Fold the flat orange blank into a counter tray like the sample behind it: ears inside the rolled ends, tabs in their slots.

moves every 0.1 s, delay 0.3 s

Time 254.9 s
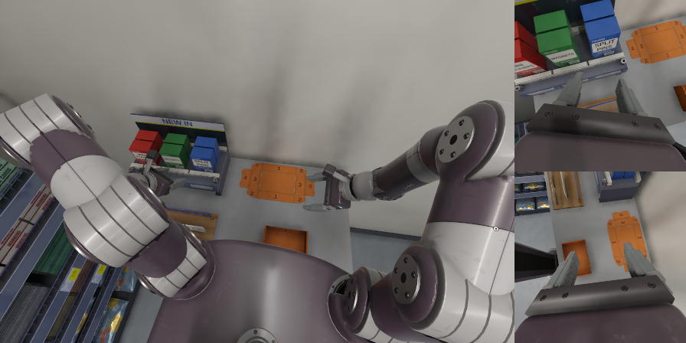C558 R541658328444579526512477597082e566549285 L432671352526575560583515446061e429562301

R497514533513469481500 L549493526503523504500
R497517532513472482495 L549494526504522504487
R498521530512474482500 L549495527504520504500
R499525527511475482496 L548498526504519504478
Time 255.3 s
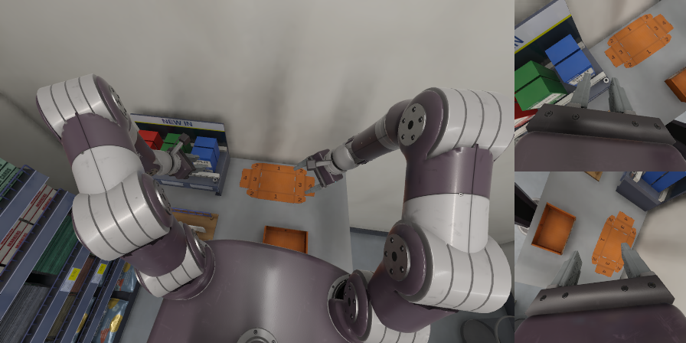C558 R539663343457589513454466582073e560553296 L453668364540577550559521422035e440560310

R500529523511477483500 L548503526504518504500
R500532520511479484496 L547508526504517504500
R500533516511481485500 L545516525503516504500
R500534514511482486500 L542524523503514503500
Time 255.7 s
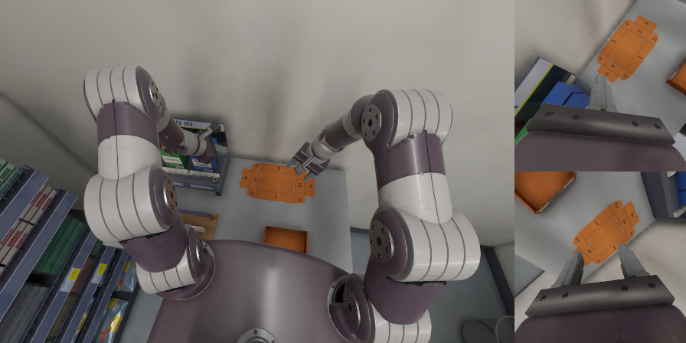C558 R538675358479596516415474547064e552563308 L476668377548578540529529409000e454562321

R500535513512483488500 L537533520502511503500
R500535512513484490500 L533539518501510504500
R501536511513485492500 L528543515501508504500
R501536511514486493500 L525546513501507503500
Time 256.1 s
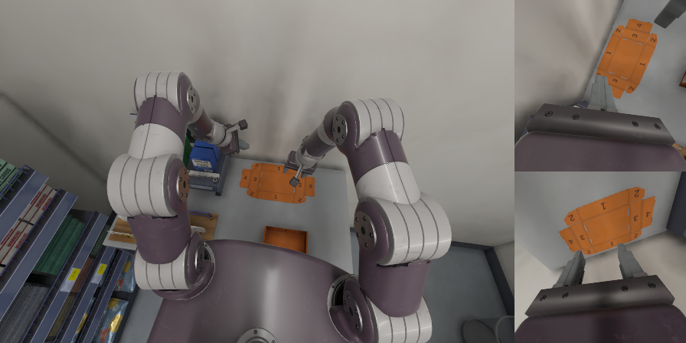C558 R537691365493596528402488517060e545574315 L494678388551580532507533406000e464574332

R500535510515488495500 L523548512501506503500
R499535509515490497500 L521549512502506504500
R499532508513492499500 L518545511503505503500
R499528506510495501500 L515540509504503502500
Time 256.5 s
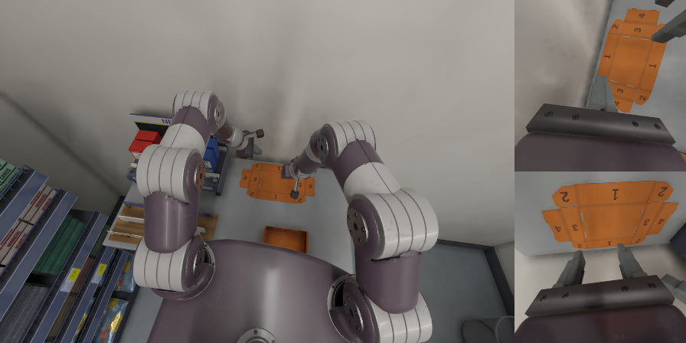C558 R536706371495589545400498493060e543591317 L506698394550583525494533406000e472593341

R500522503506498501500 L512531507504502501500
R501516502503500500500 L509522505503501500500
R502508500 L505512502
L501503500501500499500
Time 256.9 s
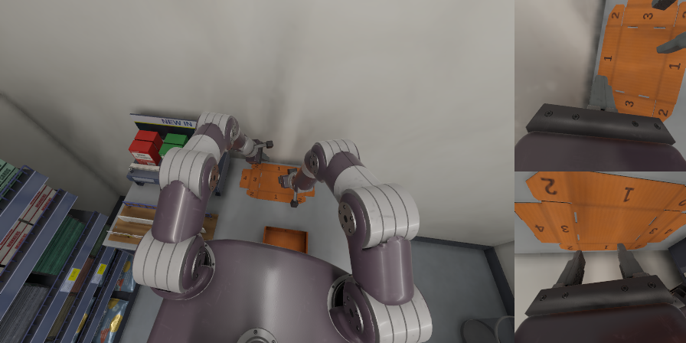C559 R535718374491582556401500484060e543603318 L513714398549583525487535407000e476608343

R501499498
hold
hold
hold
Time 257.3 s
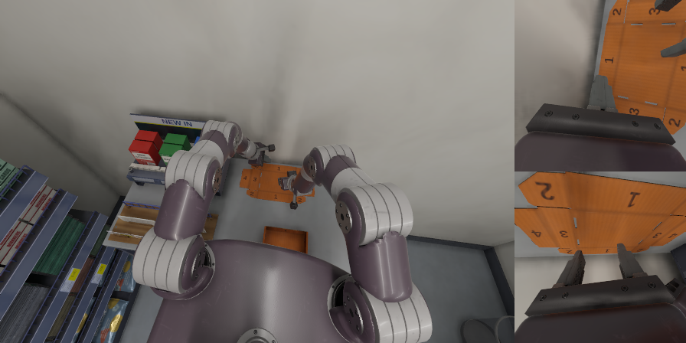C559 R535721375491581558401500484060e544608319 L514718400550583526487537408000e477615344

R501499499 L500499498
R501498498
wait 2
L500499498
hold
R499503500
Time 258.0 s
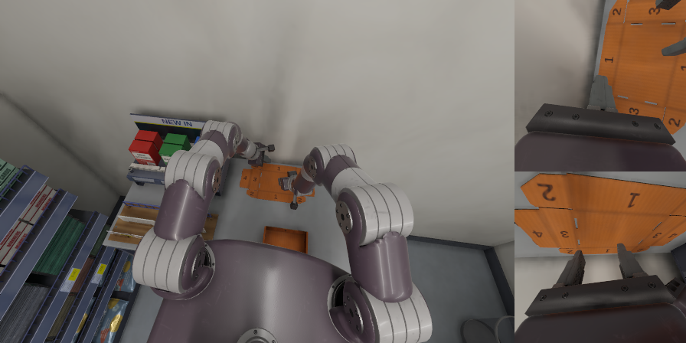C559 R536721375491581558401500485060e544608319 L514718400550582527487537408000e477615344

R497509503
R497514504501500501500
R498515502
R499514500
R499511499
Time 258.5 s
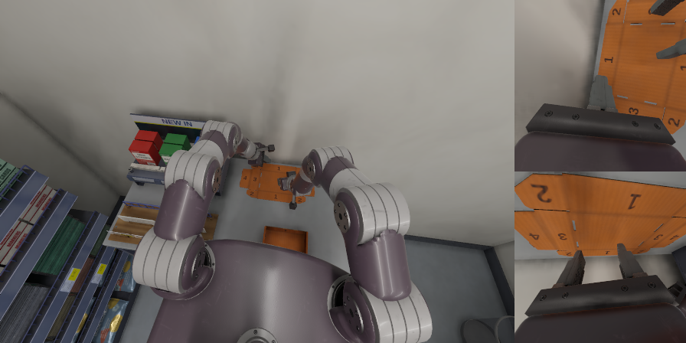C559 R535725376491581558401500485060e543612320 L514718400550582527487537408000e477615344

R500509498
R500507499
R500505499
R500504499
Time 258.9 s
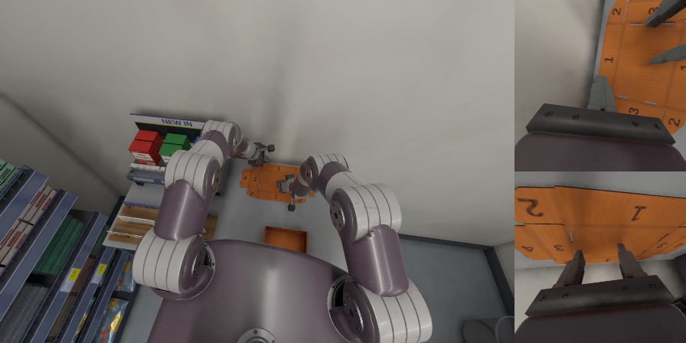C559 R534730376491581558401499485060e543618320 L514718400550582527487537408000e477615343

R500504499
R500505499
R502505497
R505505494
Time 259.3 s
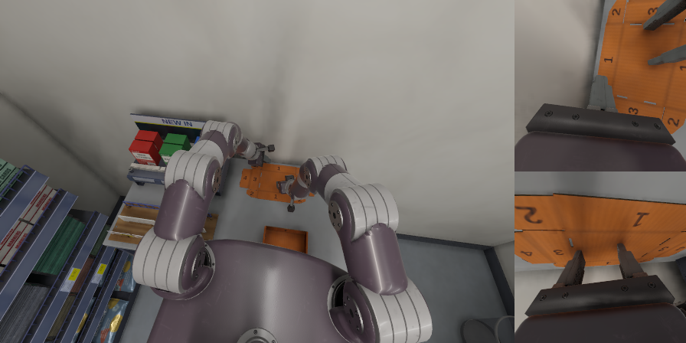C558 R534732377491580559401500485060e543620320 L514718400550582527487538408000e477615344

R509505489 L506500499
R514505483 L516502498
R517505480 L522504497
R517505479 L524505496
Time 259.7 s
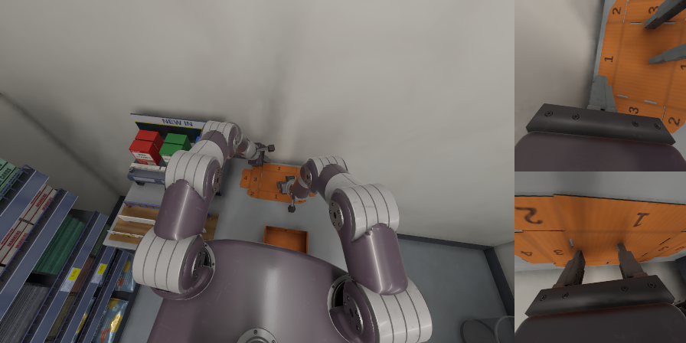C558 R536732376490580559401500484060e545619320 L516719400550582526487537408000e478616344

R517505479 L524505496
R516505480 L523505497
R515505482 L520508497501500501500
R512505484 L516512498
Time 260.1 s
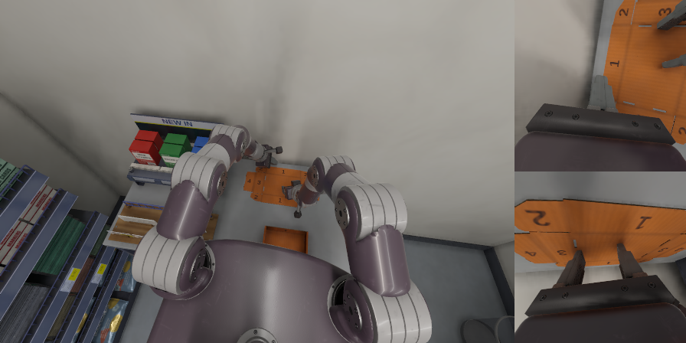C558 R542732369490580560401500484060e549618319 L525721399550583526487537408000e484619343

R508507489 L511511498500500500500
R504509494
R502510497
R501510497
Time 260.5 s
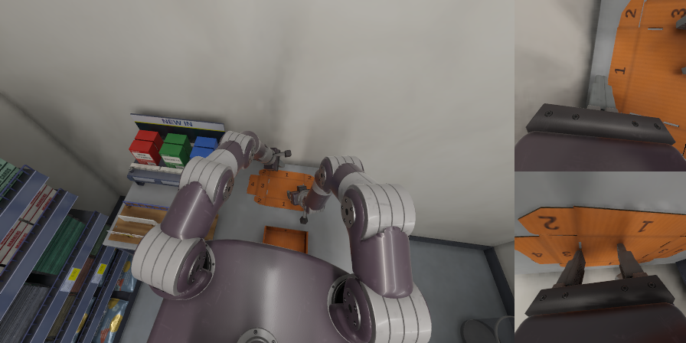C558 R546732364490579560401500484060e552617318 L532726398549583527487537408000e488625341

hold
hold
hold
hold
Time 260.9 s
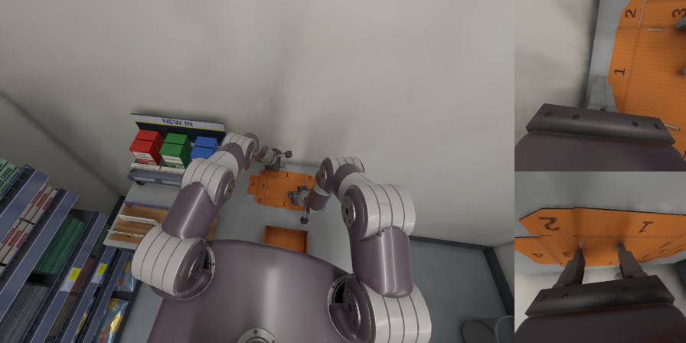C558 R546732365490579560401500484060e552618319 L532726399549583527487538408000e489625342

L501500501
L501500502
hold
hold
hold
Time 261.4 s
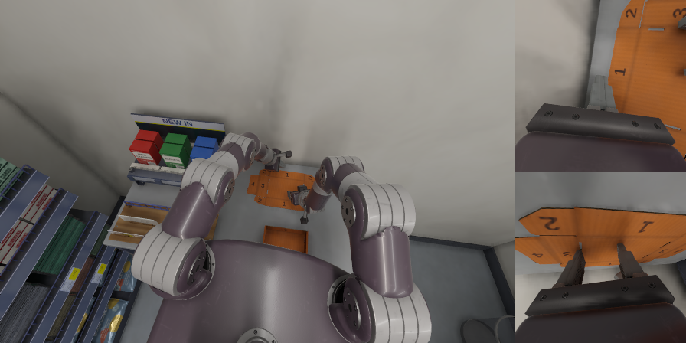C558 R546732365490580560401500484060e552618319 L532726399549583527487538408000e489625342

L498506502500501500500
L497511504
L497511503500501500500
L499507501
L500505499
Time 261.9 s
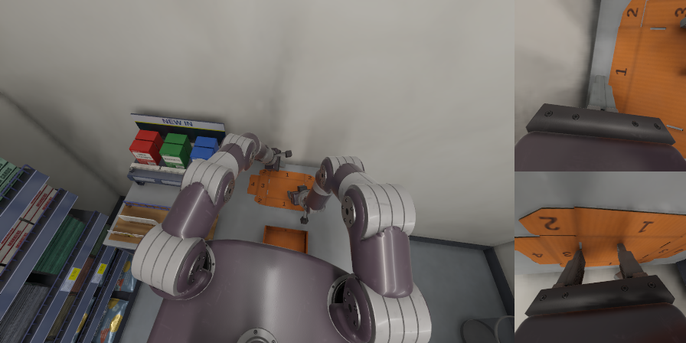C558 R546732365490580560401500484060e552617319 L532728400550583526486538408000e488629342

L501505498
L501503498
L500501498
L500501496
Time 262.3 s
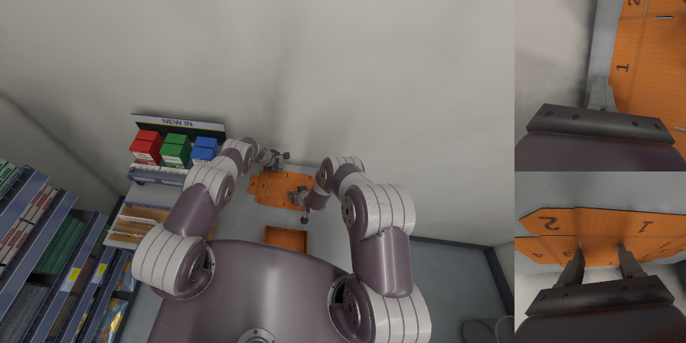C558 R546732365490580560401500484060e552617319 L531731400550583526485538409000e487632342

L500501496
L500501496
hold
L500499497
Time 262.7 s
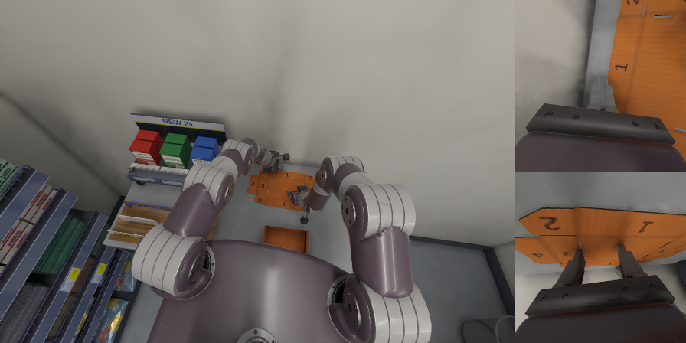C558 R546732365490580560401500484060e552617319 L531731399550582527486538409000e487631342

L500497497
L500495497
L500494497
L500493496
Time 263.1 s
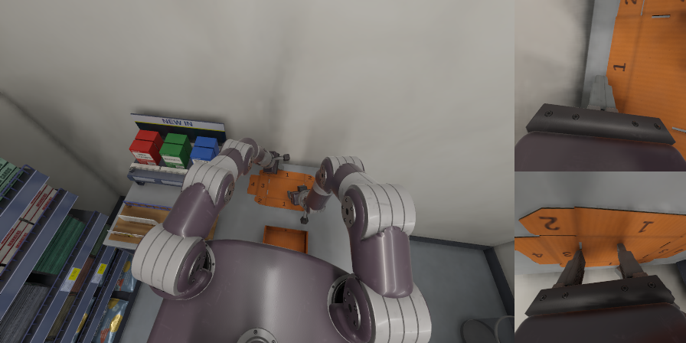C558 R546732365490580560401500484060e552617319 L531731399550582527486538409000e487630341

L500493496
L500493495
L500492493
L499491491
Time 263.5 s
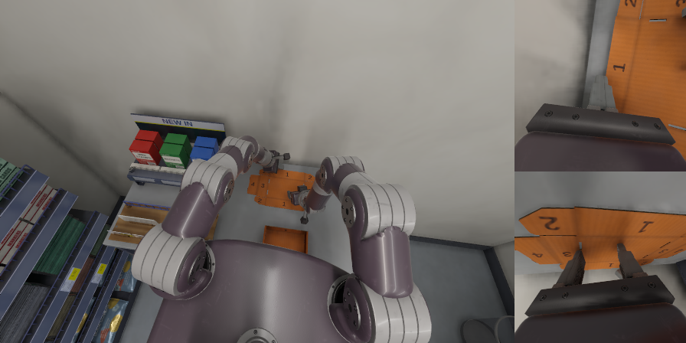C558 R546732365490580560401500484060e552617319 L531728398550582527486538409000e488627342

L499491489
L499493488
L499494487
L499497485
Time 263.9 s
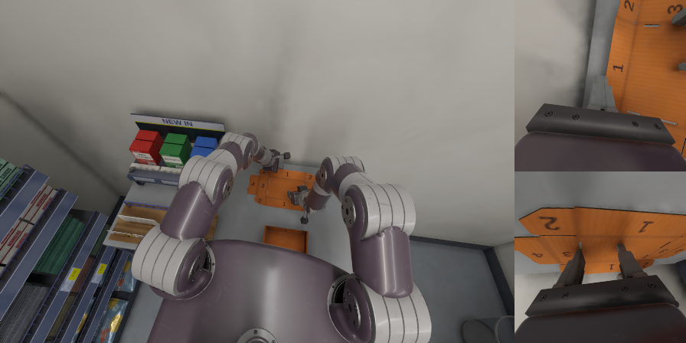C558 R546732365490580560401500484060e552617319 L530725396550582527486539409000e488622341

L498499484
L498503483
L498507483
L498510484
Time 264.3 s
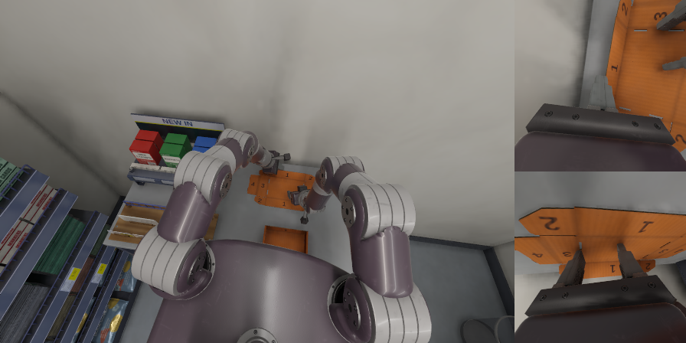C558 R546732365490580560401500484060e552618319 L530722392550582527486539409000e488617339

L499508488
L499507490
L499507492
L500506495
